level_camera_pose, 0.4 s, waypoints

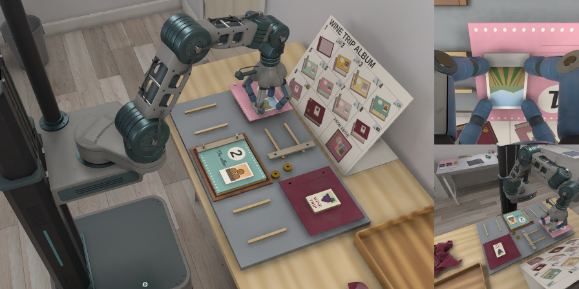R 150 1027 1108, 1 100 0, 41 0 91, 64, tips 0 -41 157, 42 0 157, 0 42 157, -41 0 157. Base. Camera 1111, 0 74 67, 100 0 0
R538757527501600500541500591064t500500500i500500500m500500500r500500500 B500500500

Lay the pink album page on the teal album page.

R530753508500600500541500591049t500518495i473500491m500473491r527500491
